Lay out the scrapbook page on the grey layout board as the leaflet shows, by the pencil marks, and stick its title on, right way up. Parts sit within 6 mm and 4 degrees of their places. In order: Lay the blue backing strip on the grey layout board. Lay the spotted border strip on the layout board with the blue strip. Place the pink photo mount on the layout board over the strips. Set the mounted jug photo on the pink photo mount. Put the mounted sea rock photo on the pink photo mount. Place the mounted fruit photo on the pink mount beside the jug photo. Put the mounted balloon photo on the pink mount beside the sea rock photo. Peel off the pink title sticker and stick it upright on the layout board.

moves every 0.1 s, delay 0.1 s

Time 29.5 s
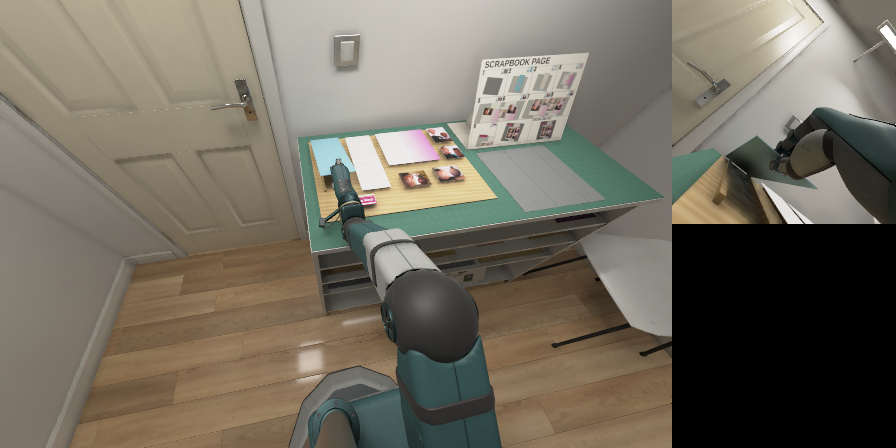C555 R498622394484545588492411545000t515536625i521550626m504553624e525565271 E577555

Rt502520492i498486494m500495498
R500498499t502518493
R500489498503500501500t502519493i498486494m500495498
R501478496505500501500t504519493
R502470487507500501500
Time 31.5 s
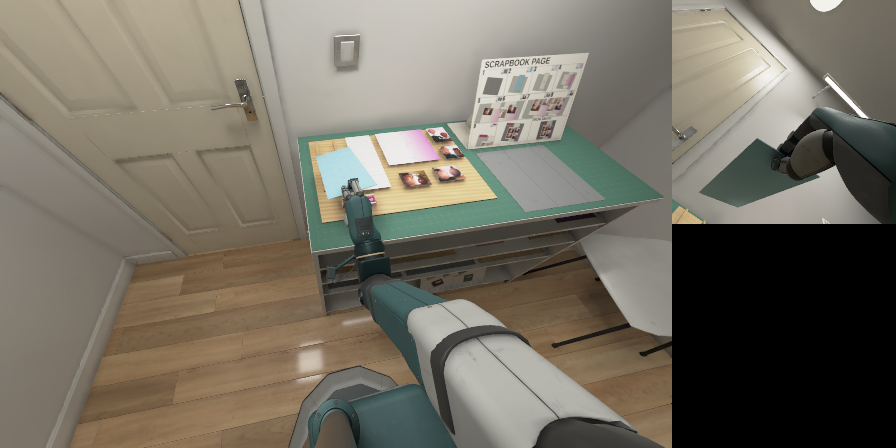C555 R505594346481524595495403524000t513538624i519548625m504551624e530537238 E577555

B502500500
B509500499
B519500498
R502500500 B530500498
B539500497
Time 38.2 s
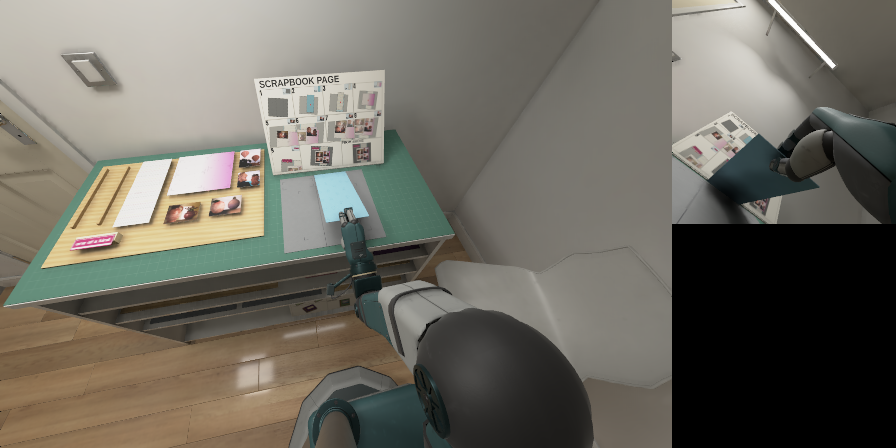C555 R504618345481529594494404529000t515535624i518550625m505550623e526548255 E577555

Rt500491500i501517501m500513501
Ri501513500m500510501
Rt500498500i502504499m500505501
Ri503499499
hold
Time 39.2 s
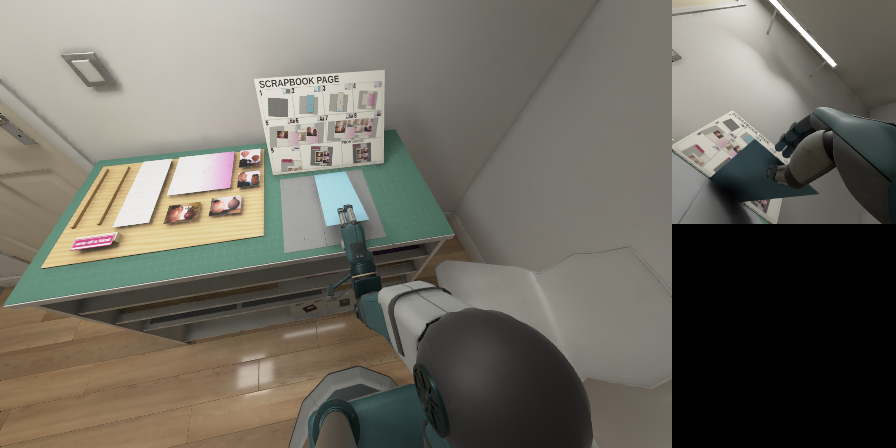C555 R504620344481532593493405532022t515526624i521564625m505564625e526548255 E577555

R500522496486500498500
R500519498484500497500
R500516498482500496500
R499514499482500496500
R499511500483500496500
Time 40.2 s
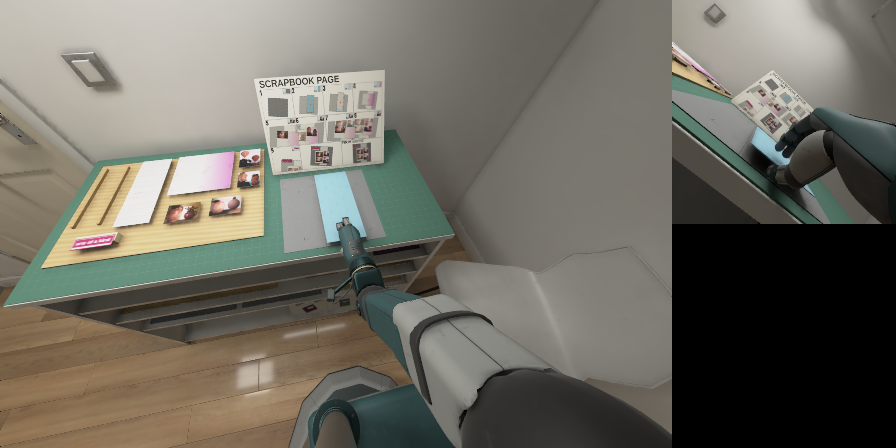C555 R504635341486574566485432572022t515527624i521564625m505564625e529540244 E577555

R502499492493500498500
R501498491494500499500
R501497490496500499500
R502493491t500502500
R501485495500500500500
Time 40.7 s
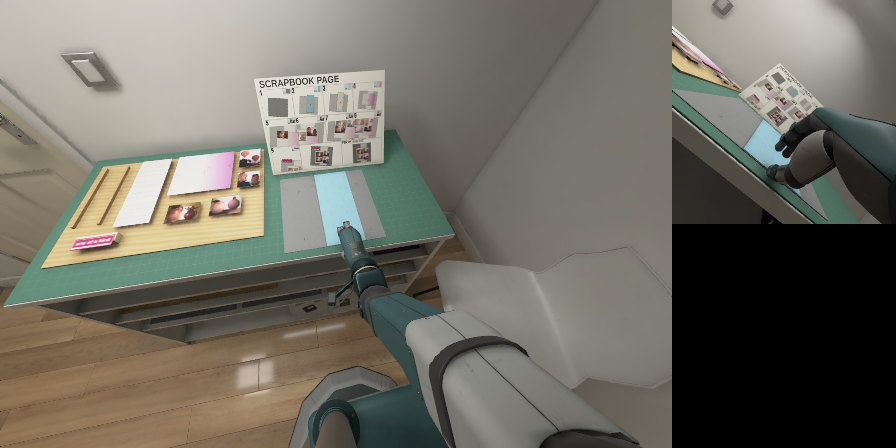C555 R505635336487580558483440579022t515527624i521564625m505564625e530536237 E577555

R500478506502500501500t500502500
R497476522
R496479536502501500500
R495484545502501500500
R495488549502501500500
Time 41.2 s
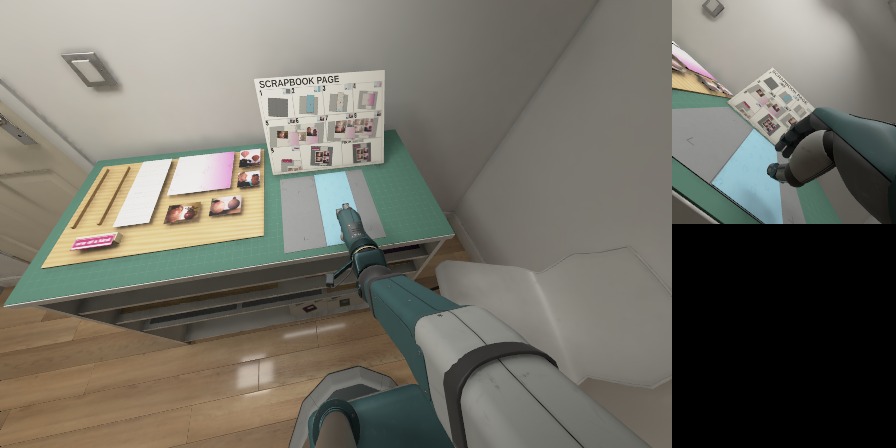C555 R503623349487578561484438577020t515529624i521564625m505564625e530536237 E577555

R494490551502501501500
R494492552503501501500
R495495552503501500500
R495496551503501500500
R495497549503501501500
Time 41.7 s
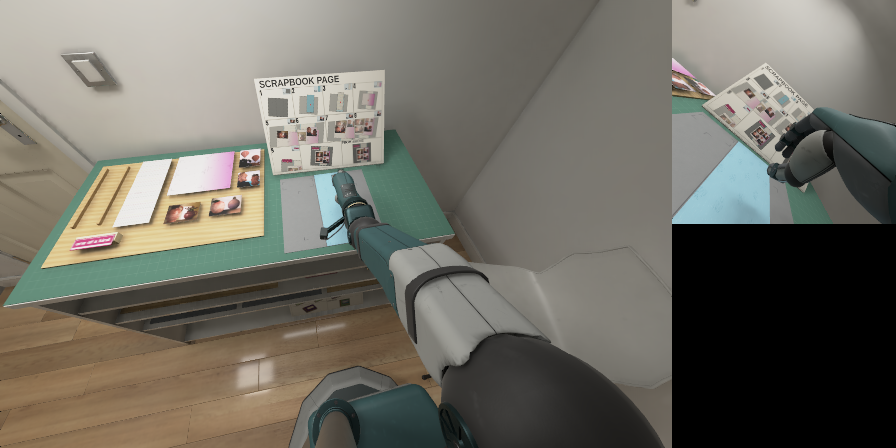C555 R500620377488576563486435575020t515529624i521564625m505564625e528546253 E577555

R496497542503501501500
R497498533
R498499520502500500500
R499500508
hold
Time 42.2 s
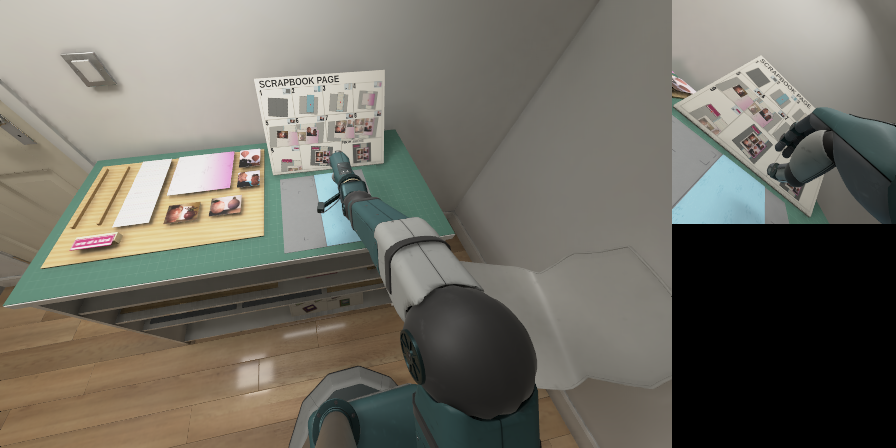C555 R499619392488574566487433573020t515529624i521564625m505564625e526554262 E577555

hold
R500500500
B498500500
B490500499
B478500498
B467500497
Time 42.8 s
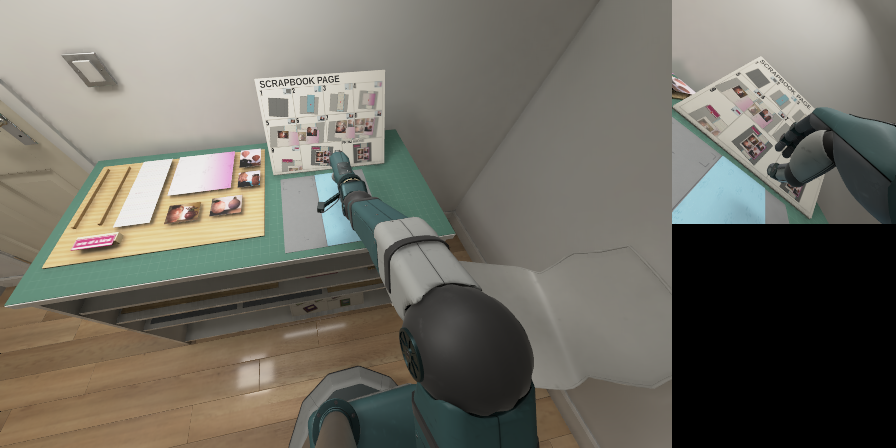C555 R498619392487574566487433573020t515529624i521564625m505564625e526554262 E577555

B457500495
B448500494
B441500493
B437501493
B433501492
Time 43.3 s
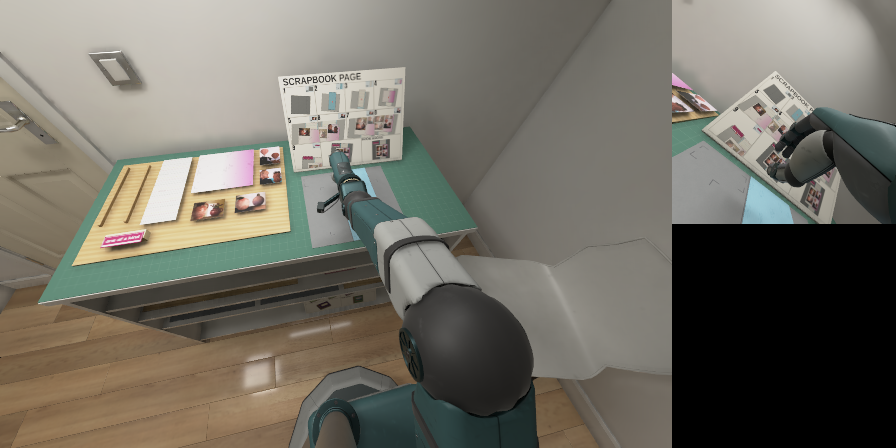C555 R498619392488574566487433573020t515529624i521564625m505564625e523554261 E577555

B433500494
B433500494
B437501493
B443501493
B450500496
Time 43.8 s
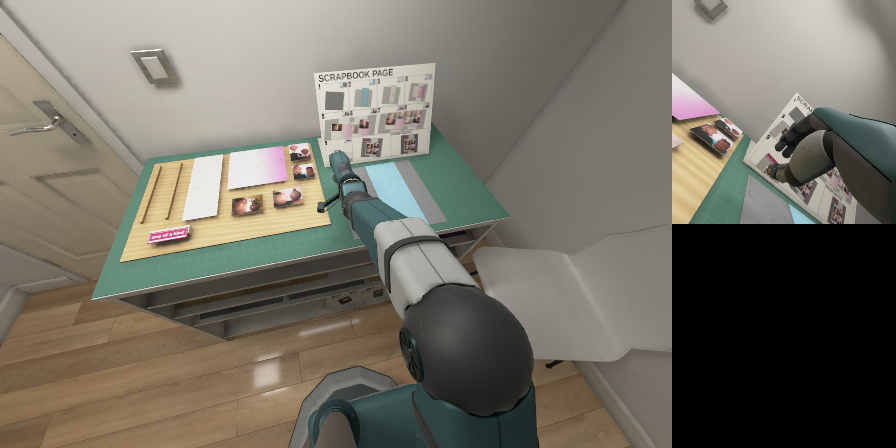C555 R499619392488574566487433573020t515529624i521564625m505564625e527554262 E577555

B458500497
B468500497
B480500497
B491500499
B493500500
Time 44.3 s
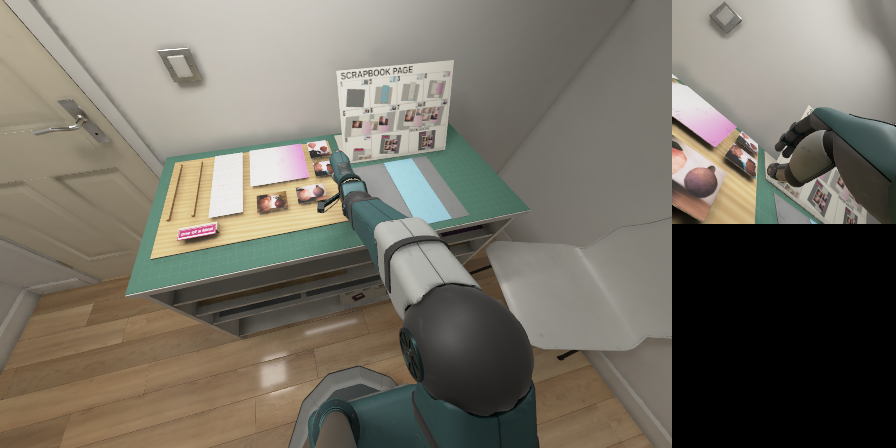C555 R499619392488574566487433573020t515529624i521564625m505564625e527554262 E577555

B486500502
B474500502
B463500503
B454500504
B446500505
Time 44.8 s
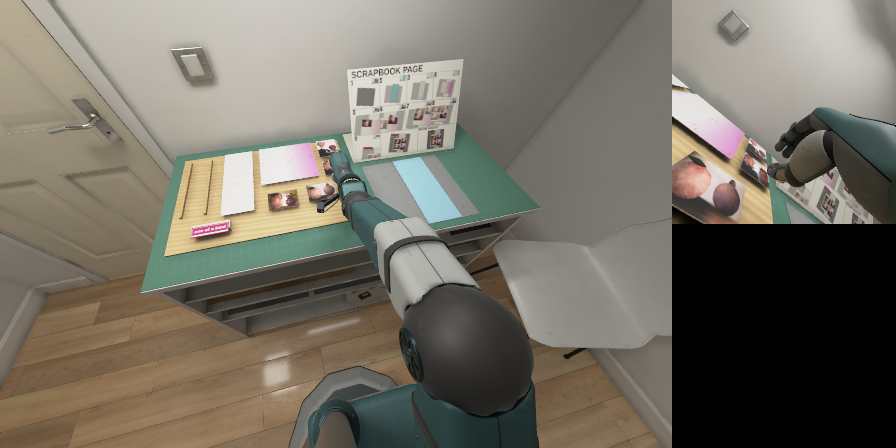C555 R498619392488574566487433573020t515529624i521564625m505564625e526554262 E577555

B439500505
B435500505
B432500506
B433500506
B435500506
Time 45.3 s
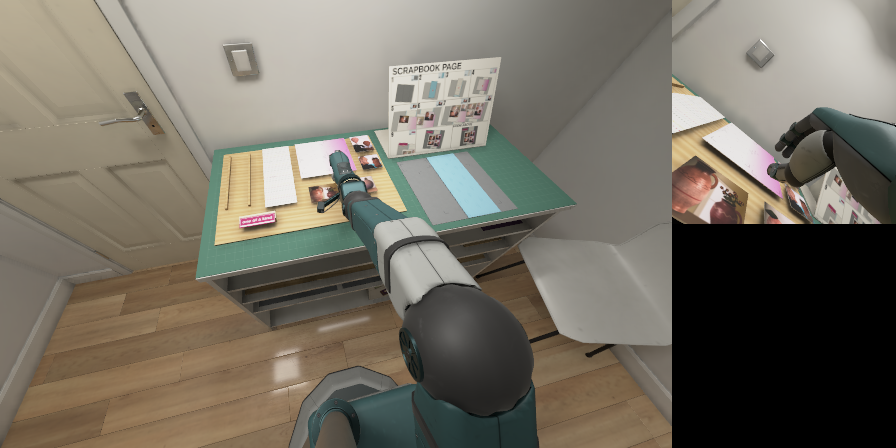C555 R498619392488574566487433573020t515529624i521564625m505564625e523554261 E577555

B439500506
B445500505
B453500504
B463500503
B473500502
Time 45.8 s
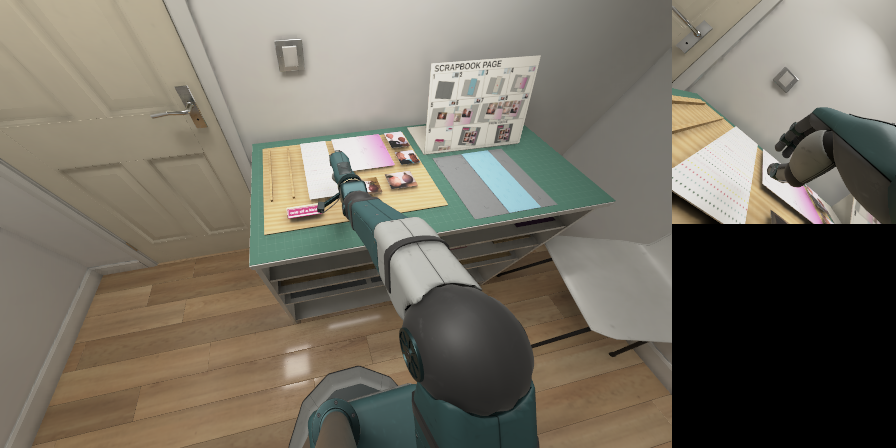C555 R499619392488574566487433573020t515529624i521564625m505564625e525554262 E577555

B484500501
hold
hold
hold
hold
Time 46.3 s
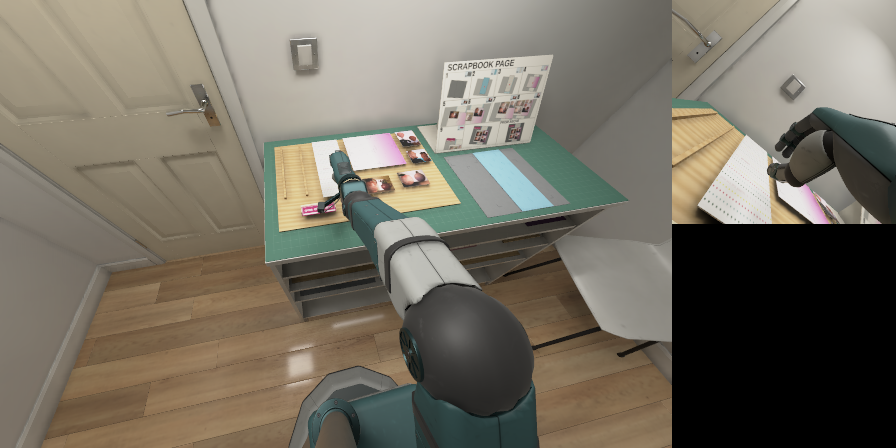C555 R499619392488574566487433573020t515529624i521564625m505564625e526554262 E577555

hold
hold
R502500499497502507500t500490500i500510500m500510500
R504501498495504513500t500484500i500516500m500517500
R506501497494505516500i500515500
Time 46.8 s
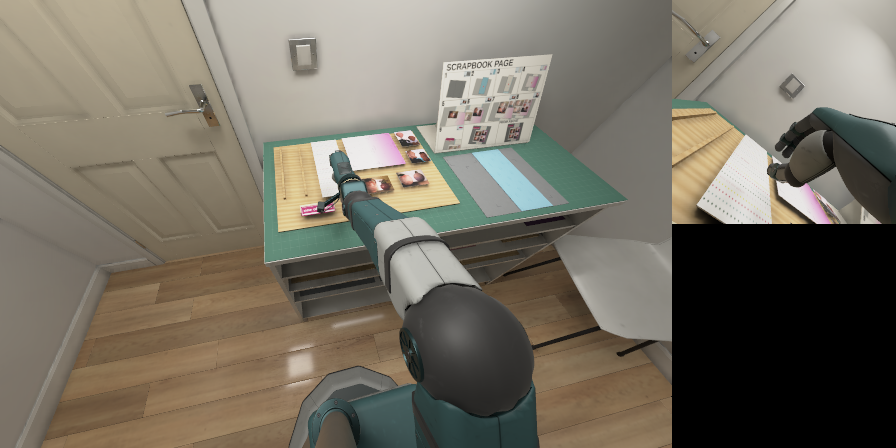C555 R499619391484575564493434575029t515525624i521568625m505569625e527554262 E577555

R506501497494505517500
R506501497494506517500
R506502497494506517500
R505503497493506517500
R505503496493506517500
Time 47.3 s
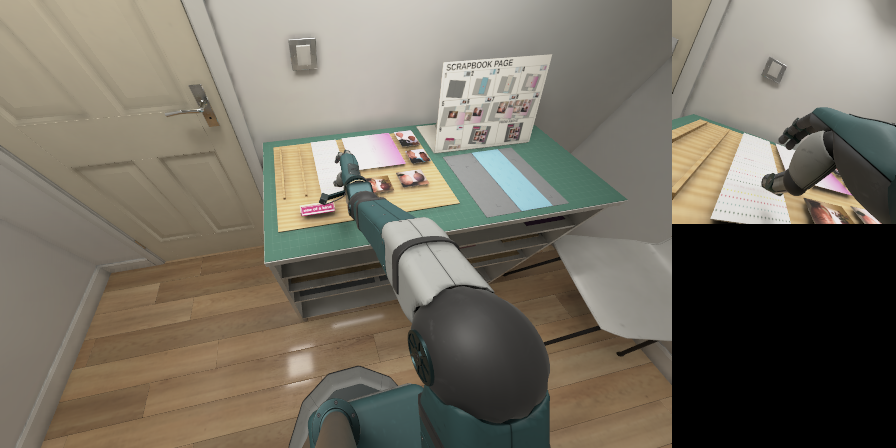C555 R501620390466574558520445581052t515513624i521580625m505581625e528553261 E577555

R505503496494506517500
R506504496494506517500
R506505497494507516500
R506504497494507516500
R506505497494507517500
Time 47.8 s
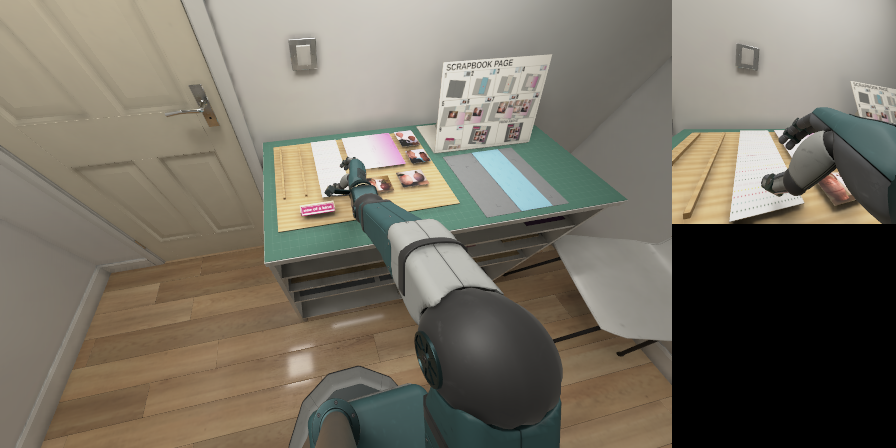C555 R503622388452568555542463583052t515513624i521580625m505581625e529552260 E577555

R506506496494507517500
R505508496495507516500
R505509496495507516500
R505512497494508516500
R505515497494507516500
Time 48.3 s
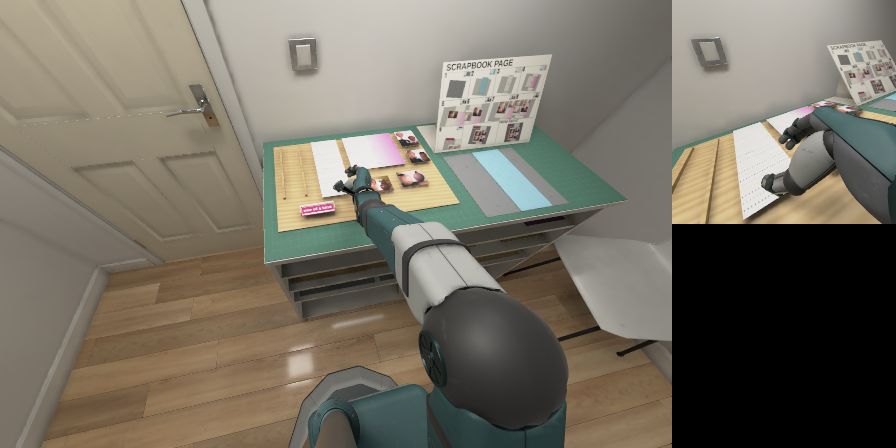C555 R505625386439556556562490578052t515513624i521580625m505581625e530552261 E577555

R504517497496506511500
R502517498498503506500
R501515499499501503500
R500511500
R500507501500500500500
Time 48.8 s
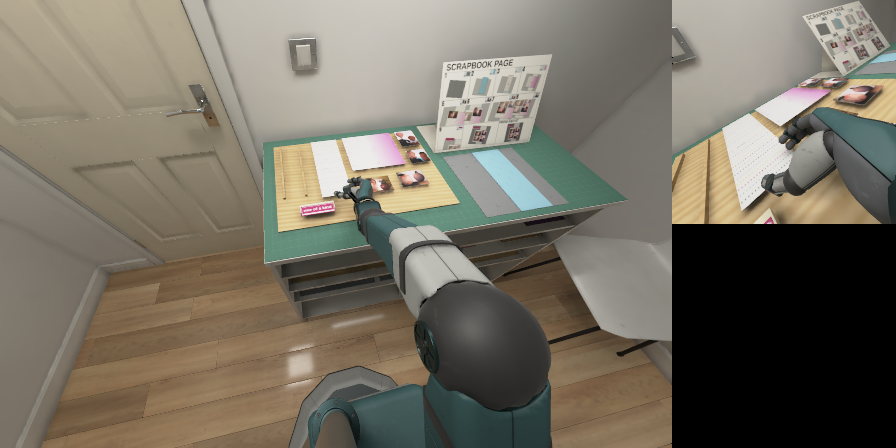C555 R506633385435549558568504573052t515513624i521580625m505581625e530555263 E577555

R500505503501500499500
R499504506505498496500m499499500
R498504508508497493500
R497504509508497493500
R497503510506497494500
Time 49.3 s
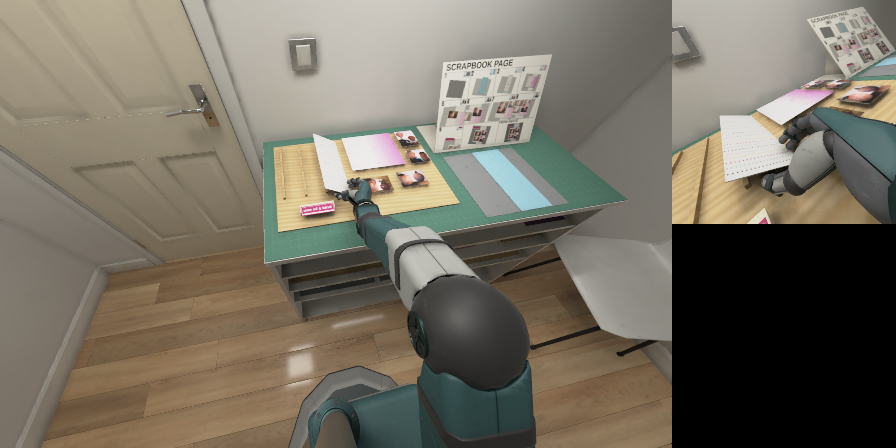C555 R506636388437549560566494575052t515513624i521580625m504580625e530559267 E577555

R497502510m500500501
R497500509502499499500
R498499505502499498500
R499498502502499497500
R499497500502499497500
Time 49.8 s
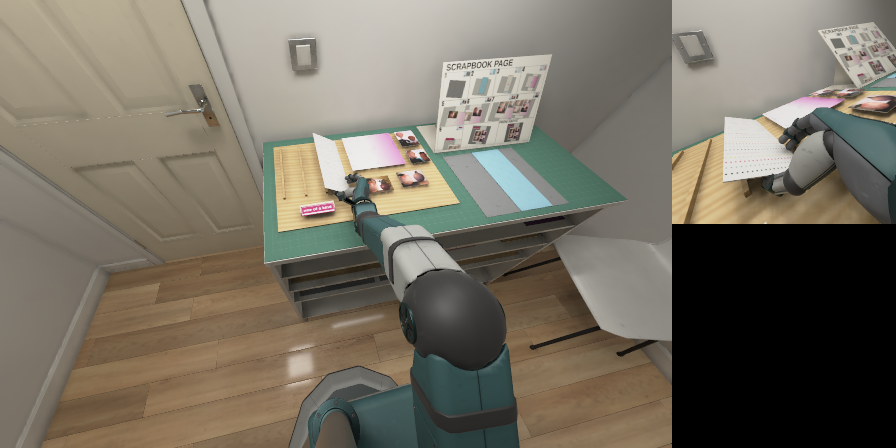C555 R505636392438550561563485576052t515513624i521580625m504580626e529562269 E577555

R499496500503499497500
R499496501503498495500m500500499
R499495501504498494500
R499494500505498493500
R498493500507497490500
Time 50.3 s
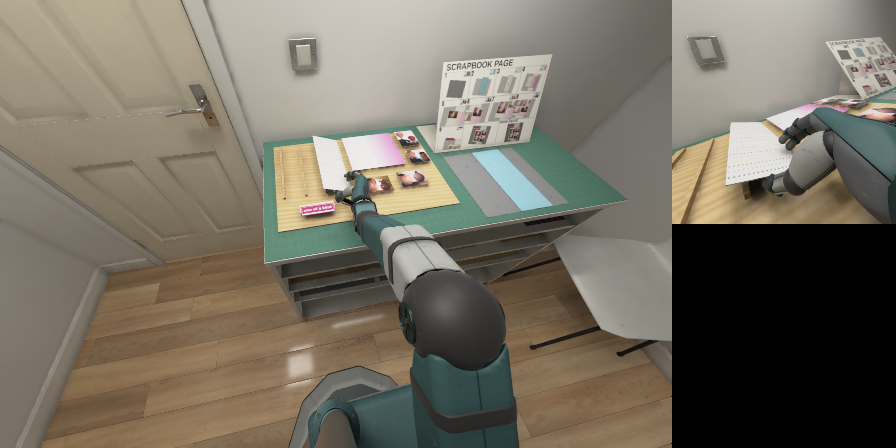C555 R505634392441551562559475577052t515513624i521580625m504580625e529562269 E577555

R497492500508496487500
R497491500509496485500
R497490500510496484500
R496491500509497484500
R495492500509497484500
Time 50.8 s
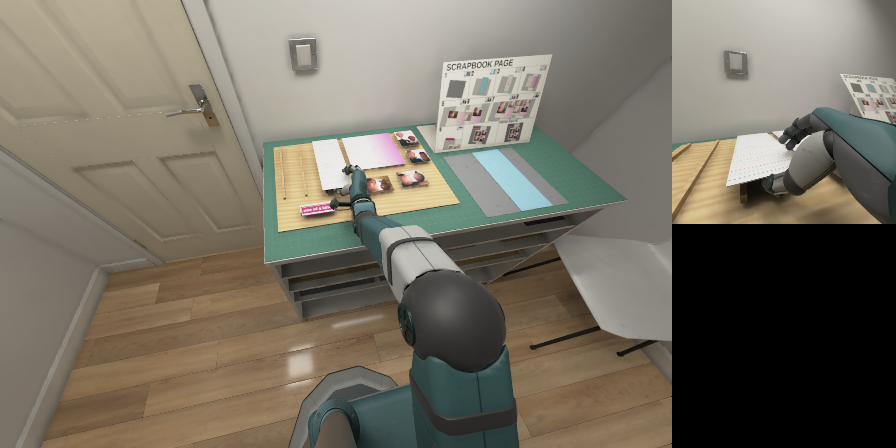C555 R504630393451556567544450574052t515513624i521580625m504580625e529562269 E577555

R495492500509497484500
R495493500509498483500
R495494500508498483500
R495495499507498483500
R494496499507498483500
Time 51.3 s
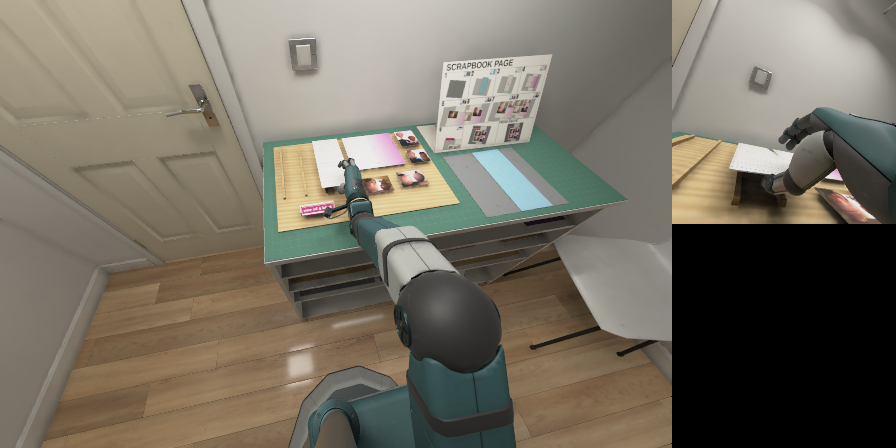C555 R502627393465558574521428566052t515513624i521580625m504580625e527562268 E577555

R494496499508499483500
R494497500507499483500
R494498500506499483500
R495499499506499484500
R497499499504500490500
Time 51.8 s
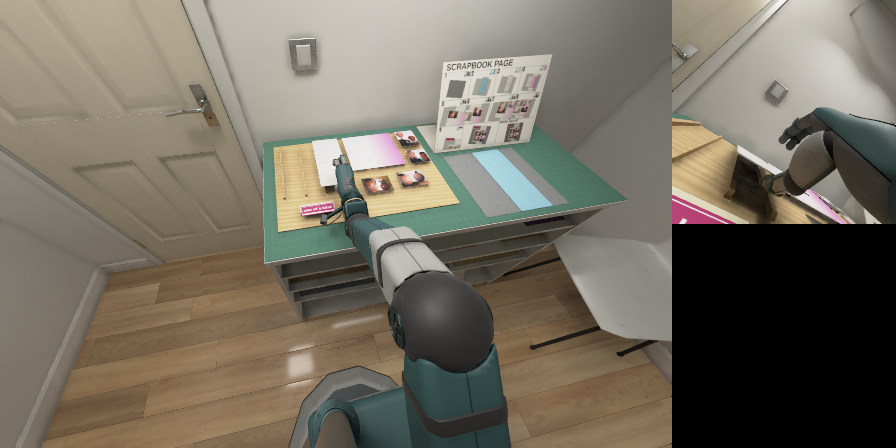C555 R500625393481557580497418558052t515513624i521580625m504580625e526562269 E577555

hold
hold
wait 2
Rt500505500i500495500m500495500
R500499499501500501500
R500498499502500501500t500505500i500495500
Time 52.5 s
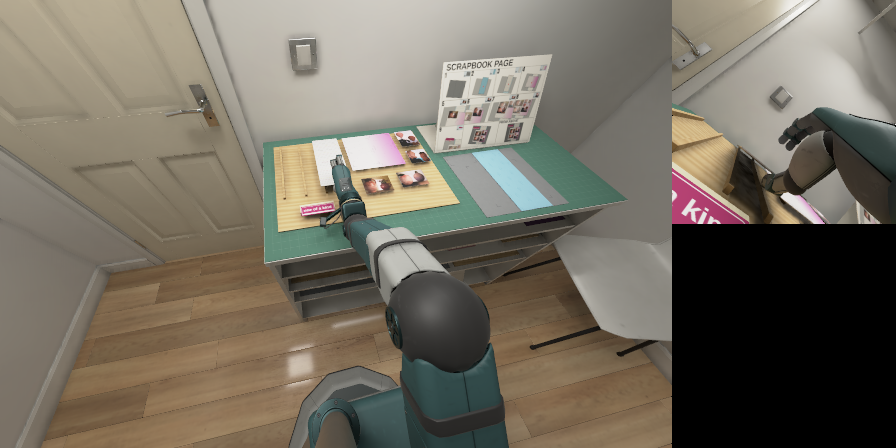C555 R499625393485556582490417555048t515515624i521578625m504578625e525562269 E577555

R500498499502500500500t500504500i500495500m500496500
R500498499502500500500t500504500i500495500m500496500
R500499499502500500500t500504500i500495500m500496500
R500499500502500500500t500504500i500495500m500496500
R500498500502500501500t500504500i500495500m500496500
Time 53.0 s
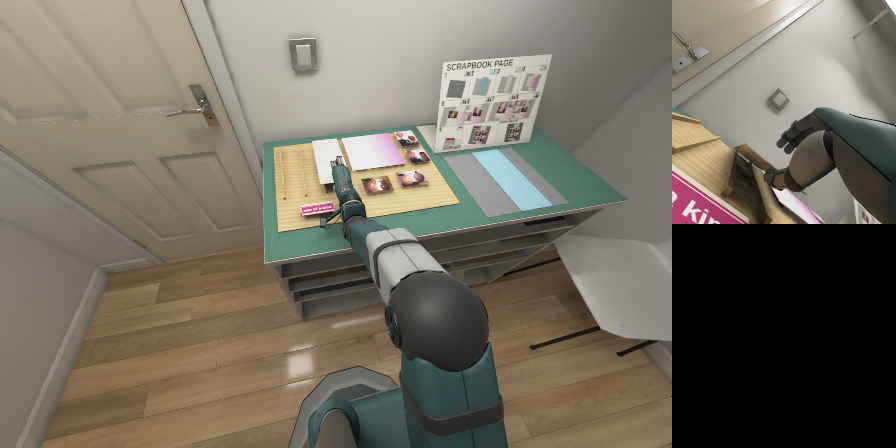C555 R499624393485552584490415551034t515521624i521570625m504571625e525563269 E577555

R500498499502500501500t500504500i500495500m500496500
Rt500504500i500495500m500496500
R500499500502500500500t500504500i500495500m500496500
R500498500502500500500t500505500i500495500m500496500
R500498500502500500500t500505500i500495500m500496500
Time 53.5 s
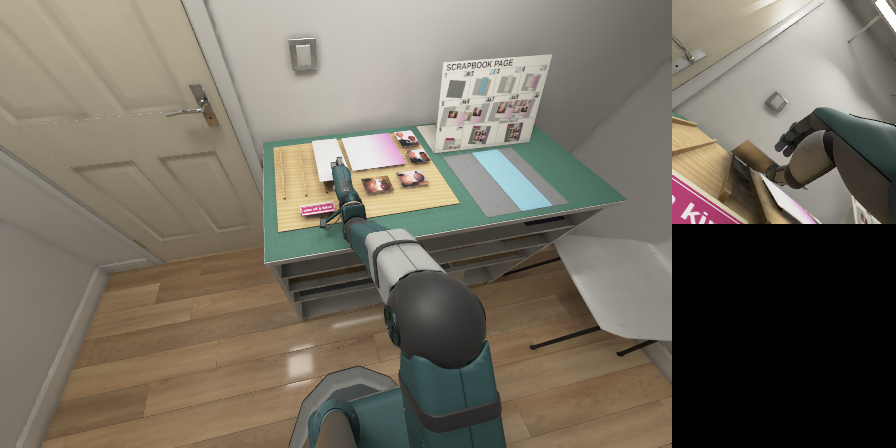C555 R499623393485549586491413549022t515527624i521562625m504565625e525563269 E577555

R500498499502500500500t500505500i500495500m500496500
R500499499502500501500t500505500i500495500m500496500
R500499500502500501500t500505500i500495500m500496500
R500498500t500505500i500495500m500496500
R500498500502500500500t499505500i500495500m500496500
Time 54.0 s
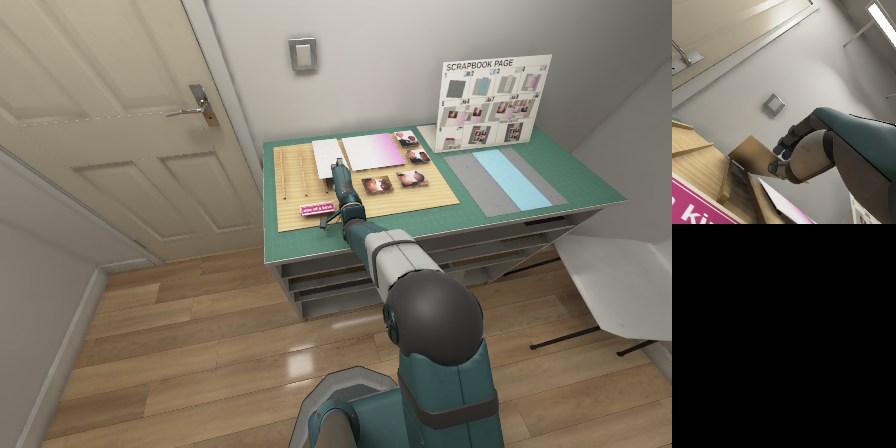C555 R499622393484547587492412546010t516533625i521556626m504560625e525564270 E577555

Rt499505500i500495500m500496500
Rt500505500m500495500
Rt500506499m500495500
Rt500500499m500495500
R500498499t500506498i499493498m500500499
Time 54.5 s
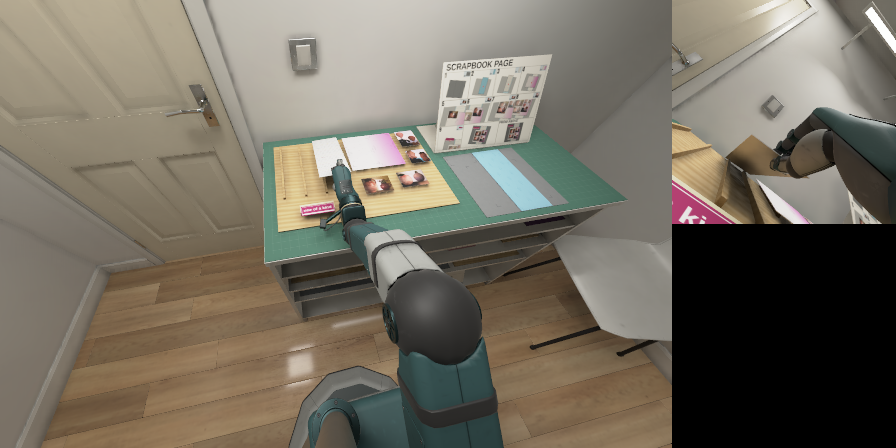C555 R499622393484545588492411544000t515538625i521552626m504553625e525564270 E577555

R500489498502500501500t501513495i499489495m500499498
R500478495505500501500t502521492i498486494m500498498
R499470486507499501500t503521492m500496498
R497467475508499501500
R496469466507498501500i501485494m501495498
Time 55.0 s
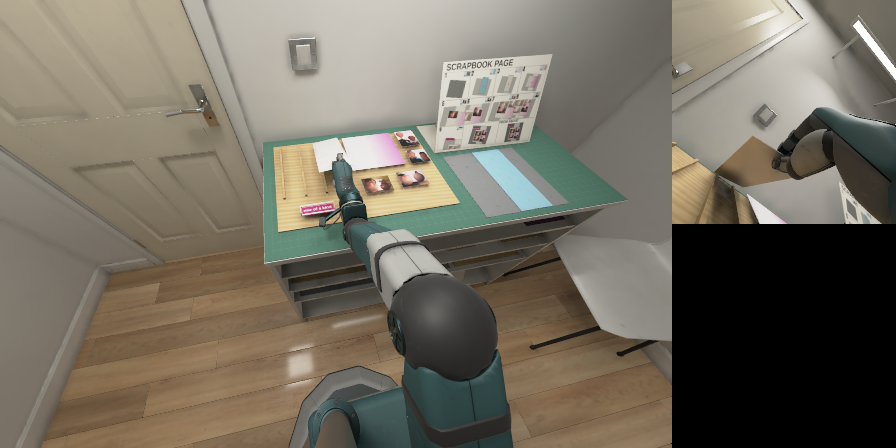C555 R499612389483538591493408538000t513540624i518550625m504553624e525560267 E577555

R497474460506498501500
R497479457505498501500t504518493
R497482456504498501500i497487495m500494497
R496485455504498501500
R496487454503497501500
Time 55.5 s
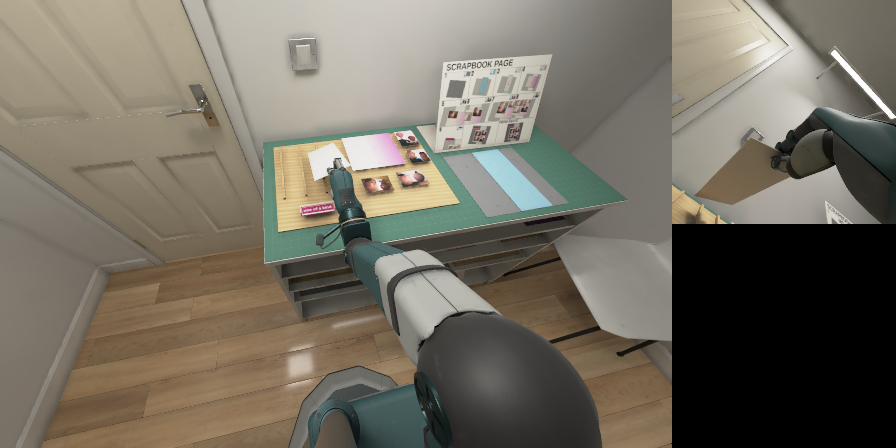C555 R497598364479528594494404527000t514540624i522548625m504554625e526545251 E577555

R496489454503497501500
R497490457503497501500
R497493464
R497495474501498500500
R498498486
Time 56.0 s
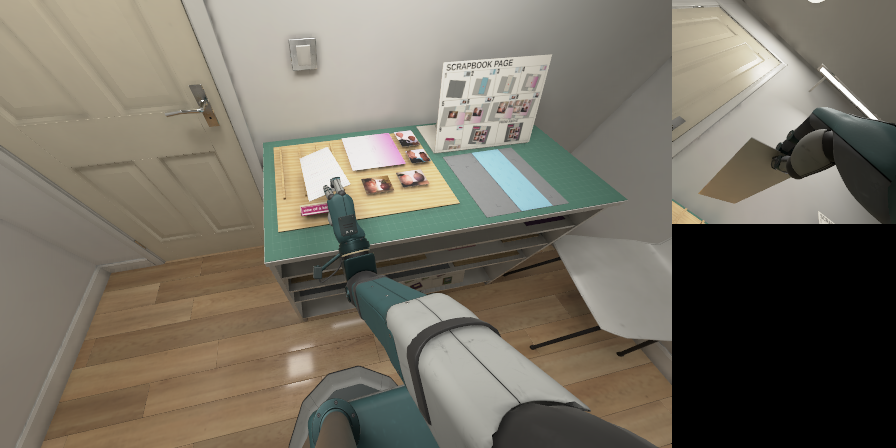C555 R495594345475525594494403524000t514540624i522548625m504553625e527538240 E577555

hold
Rt505519492
hold
R501499500
B505500501
B515500501
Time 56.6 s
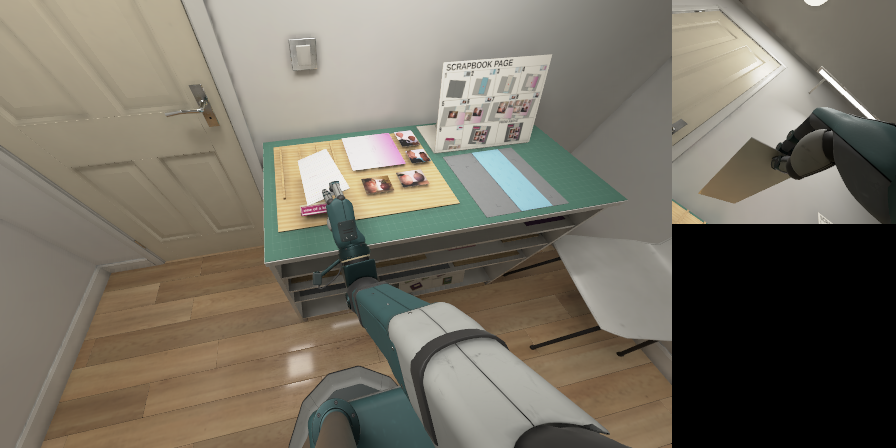C555 R495593343474524594493403524000t514539624i522548625m504553625e528537238 E577555

B527500500
R502500500 B538500499
B547500499
B555500500
B560500500
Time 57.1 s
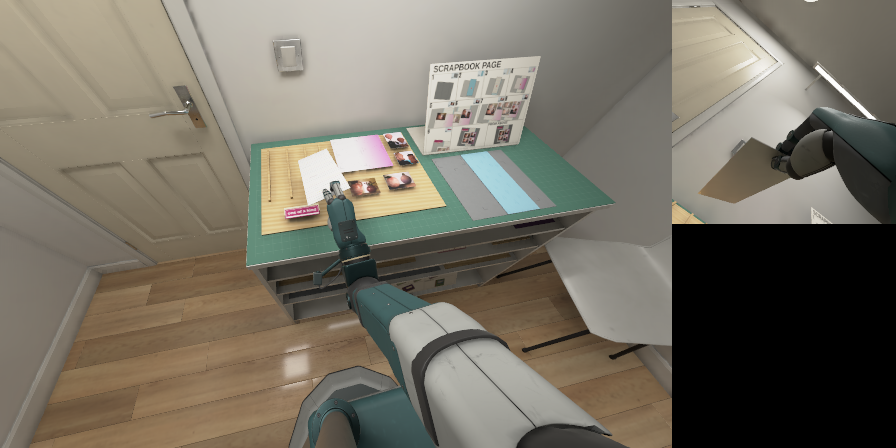C555 R495593343475524594493403523000t514539624i522548625m504553625e528537238 E577555

B565500500
B567500499
B567500499
B566500500
Rt506520492i498489495m500494496 B563500500
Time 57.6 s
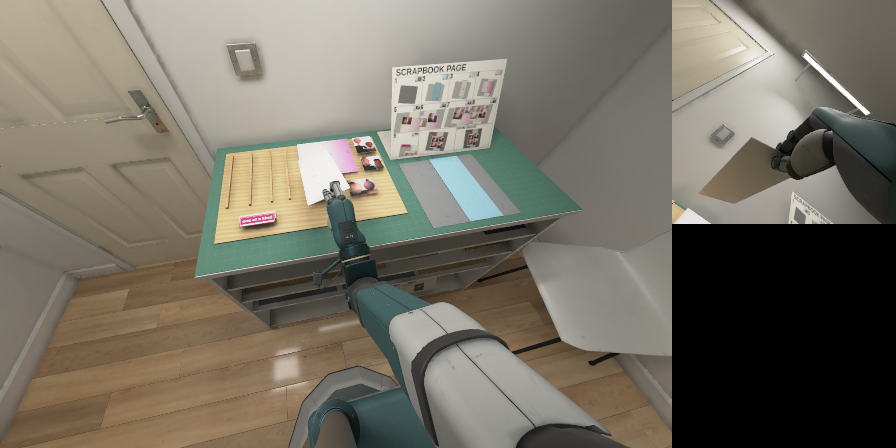C555 R495593343475524594494403524000t514539624i522548625m504553625e531537238 E577555

B557500500
B550500500
B542500500
B532500500
B521500500
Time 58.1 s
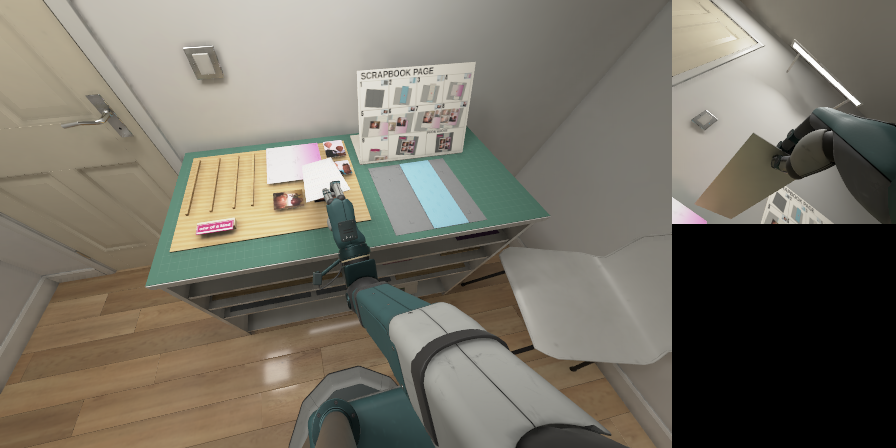C555 R495593343474524594494403524000t515540624i521550625m504553624e527537238 E577555

B510500500
Rt505518493i498486494 B507500499
B512500499
B524500498
B535500497
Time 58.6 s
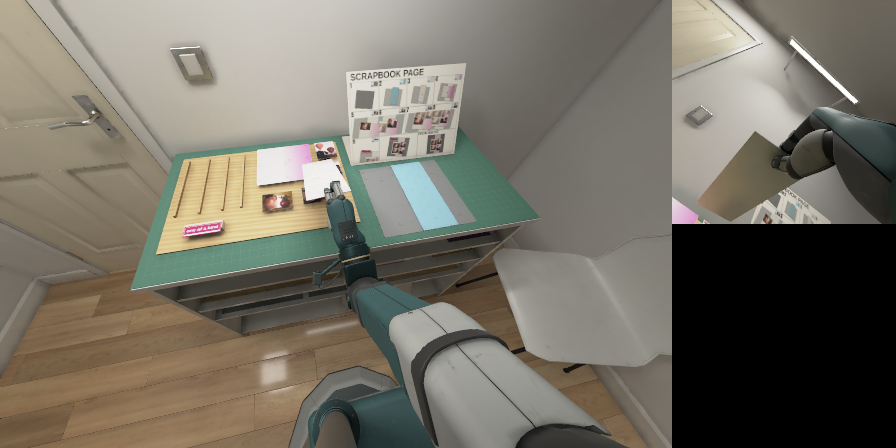C555 R495593343475524594493403523000t514540624i517551625m504552624e528537238 E577555

Ri503485494m501496499 B545500495
B553500494
B560499494
B564499494
B567500495
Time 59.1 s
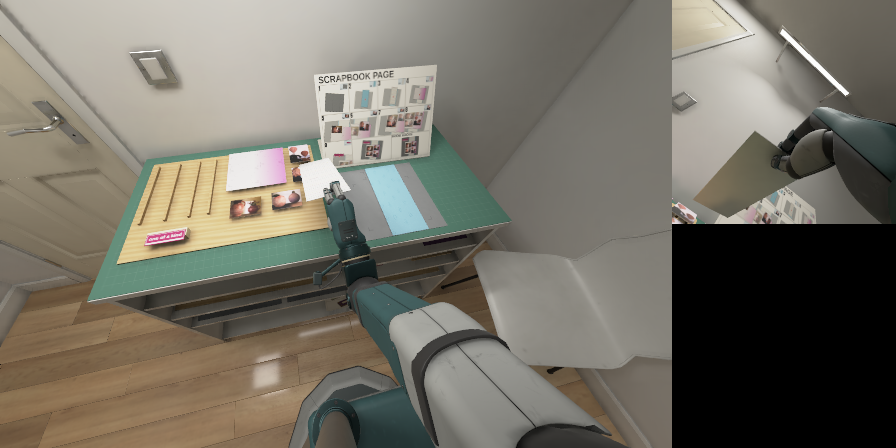C555 R495593343475524594494403524000t515540624i520550626m505553625e531537238 E577555

B568500495
B566499493
B563499493
B559500496
B552500497
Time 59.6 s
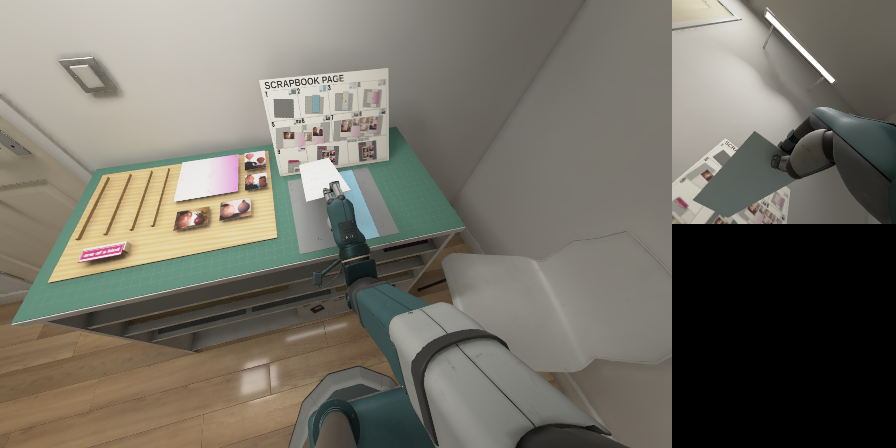C555 R495593343474524594494403524000t515540624i520550626m505553625e530537238 E577555

B543500496
B533500496
B522500498
B511500499
hold
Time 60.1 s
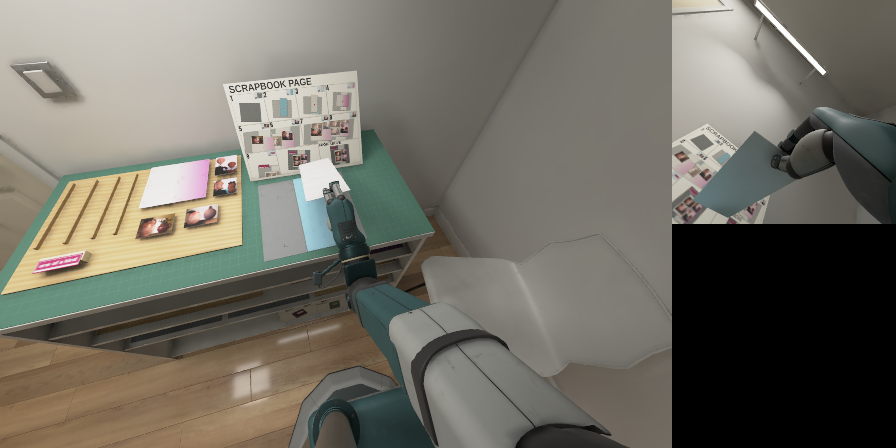C555 R495593343474524594494403524000t515540624i520550626m505553625e527537238 E577555

hold
hold
hold
hold
R495507502499499500500
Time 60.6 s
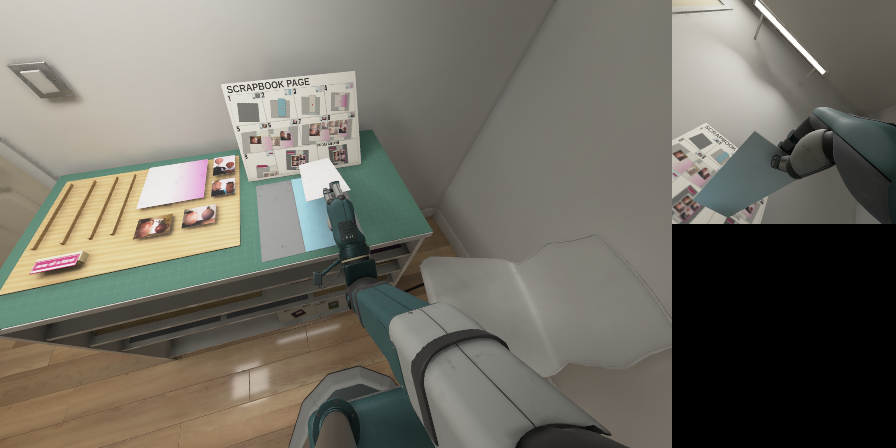C555 R495593343475524594494403524000t515540624i520550626m505553625e528537238 E577555

R490515505497498499500
R488521506497498499500t503518493m500495497
R489522505497498499500
R493520503
R497515501
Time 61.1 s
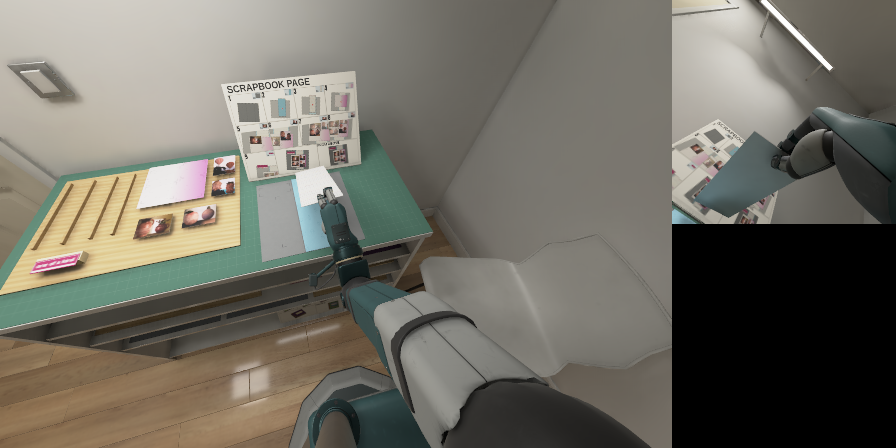C555 R490603345472529592492404528000t515540624i520550626m504552624e524541245 E577555

R499511499
R500510498
R501509497
R501508496
R501504497
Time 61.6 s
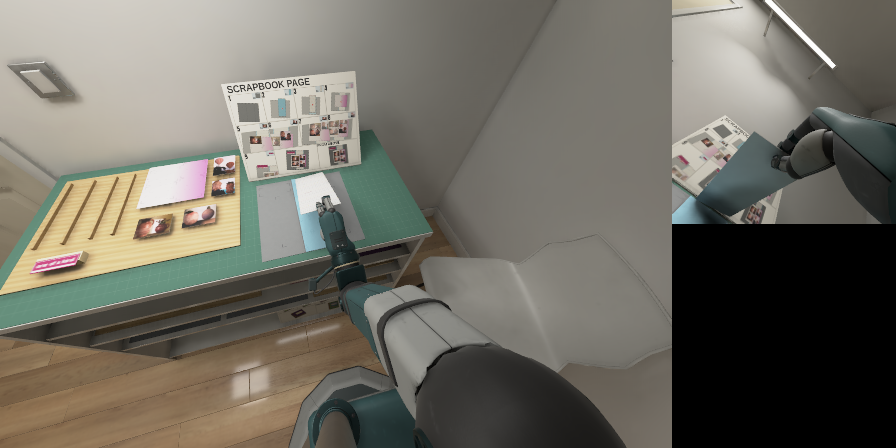C555 R490608345472529591491404528000t515540624i520550626m504552624e523543248 E577555

hold
hold
R498500500
R496500500500499500500
R496500500
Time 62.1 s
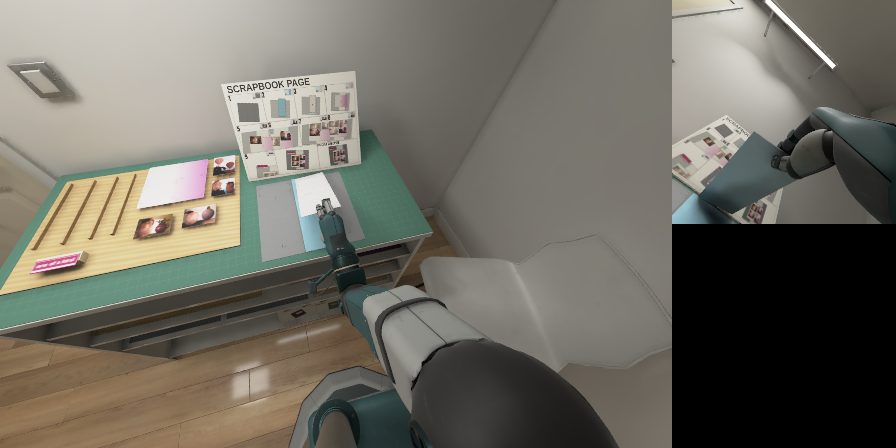C555 R489609344472529591491404528000t515540624i520550626m504552624e523544249 E577555

hold
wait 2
Rt502509497i500492497m500498499
R500500499t501500500i500499500m500499500
Rt500498500i500502500m500502500
Rt500496500i500506501m500504500
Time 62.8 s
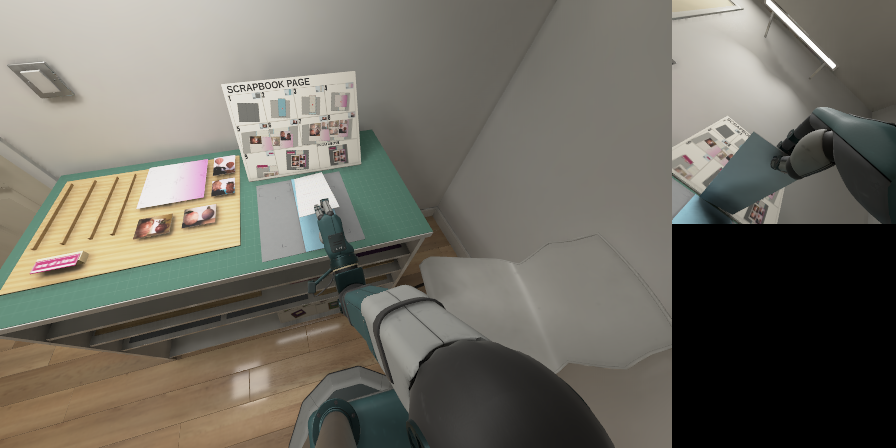C555 R489609344471529591491404528000t515538624i521552626m504553624e523544249 E577555

R500500500t500490500i500514500m500512500
Rt500489500i500515499m500510501
Rt500492500i500509499
Rt500497500i500503500
Ri500499500
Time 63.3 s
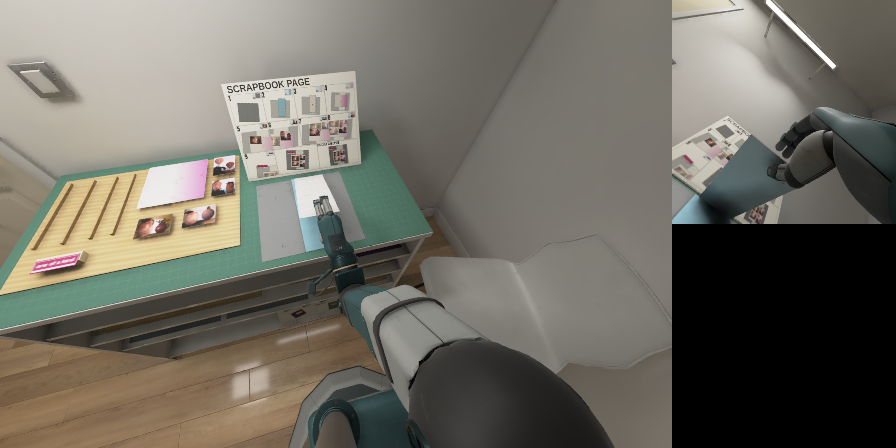C555 R489610344471529591491404528022t515527624i521565626m504564625e523544249 E577555

hold
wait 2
R501505497499500500500
R502515493498500499500
R503524490494500498500
R504529491489500497500
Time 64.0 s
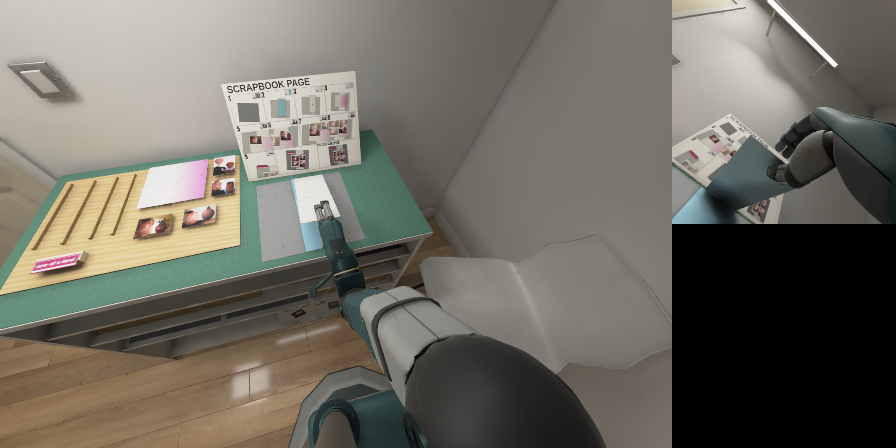C555 R489614342472532591490405530022t515527624i521564625m504564625e522544249 E577555

R504529493486500496500
R504526496484500495500
R503522498484500495500
R502519498484500495500
R502515499485500495500
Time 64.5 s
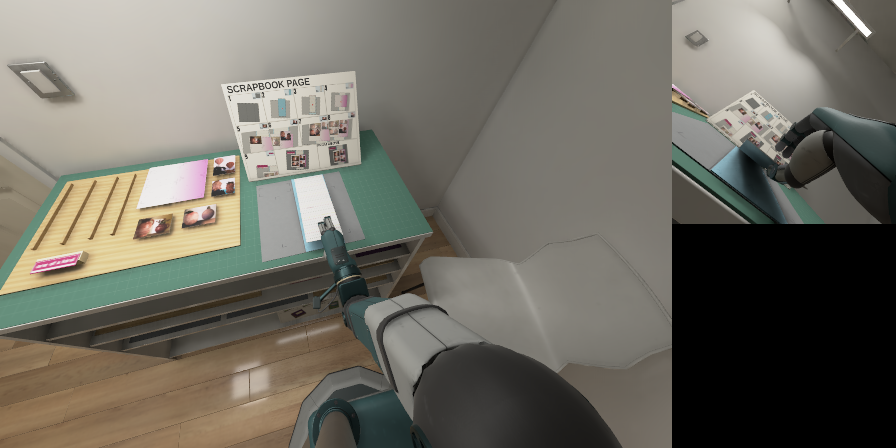C555 R491630339476559577483419556022t515527624i521564625m504564625e524542247 E577555

R501511500487500496500
R501508500490500497500
R501506498491500497500
R502503496491500497500
R502500493492500497500
